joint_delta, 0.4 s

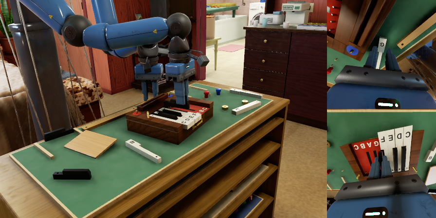R joints -22 40 58 -1 -96 -159, 630 0 103, 4 0 -100, 1 -100 0, 9. L joints -22 8 100 0 -108 136, 453 65 60, 0 -1 -100, -92 -40 0, 27. Torso joints 667. Base. Camera 1075 -720 423, -54 75 -38, 82 57 -5

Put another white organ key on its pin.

R507494510515502495491 L499499492500510500500 B500500500
